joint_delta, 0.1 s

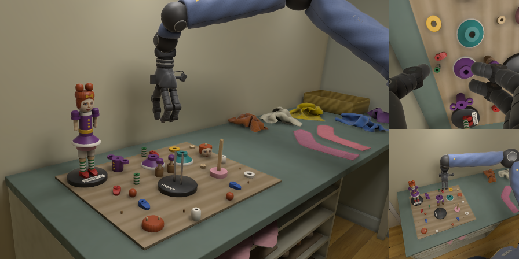R joints 125 15 -130 79 -67 38 4, 901 -108 162, 0 0 -100, -83 56 1, 64, tips 0 -52 177, 15 34 163, -15 34 163. Torso joints 513. Camera 290 885 488, 42 -86 -30, -89 -46 6

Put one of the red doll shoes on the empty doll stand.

R461503503480510470399488t500512487i500498497m500498497
